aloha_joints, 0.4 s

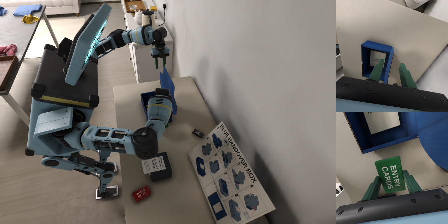R joints 124 31 -98 101 94 -84 160, 501 -119 128, 0 0 -100, 100 1 0, 57. L joints 123 41 -77 80 99 -101 -45, 578 247 247, -2 -18 -98, 100 5 -3, 40. Torso joints 387. Base. Camera 335 -793 997, 19 63 -75, 97 -25 3
[2.142, 0.717, -1.341, 1.402, 1.735, -1.757, -0.785, 0.36, 2.171, 0.534, -1.709, 1.766, 1.640, -1.474, 2.788, 0.52, 0.387, 0.000, 0.000, 0.000]

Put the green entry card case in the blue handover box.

[2.152, 0.716, -1.337, 1.402, 1.738, -1.763, -0.783, 0.36, 2.168, 0.265, -1.699, 1.598, 1.661, -1.466, 2.866, 0.46, 0.384, 0.000, 0.000, 0.000]
